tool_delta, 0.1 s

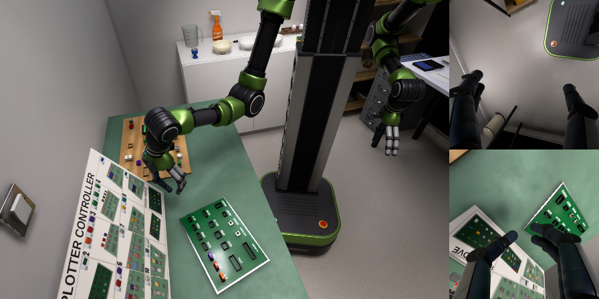R -191 643 505, 26 95 -19, 93 -30 -21, 20, tips 0 -19 146, 12 18 147, -12 18 147. L 589 701 736, -5 93 -36, 12 37 92, 126, tips 0 75 145, 12 -74 147, -12 -74 147. Base. Camera 1594, -3 69 72, 100 4 0

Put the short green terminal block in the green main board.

R563441477502500501501t500499500i500500500m500500500 L500500500
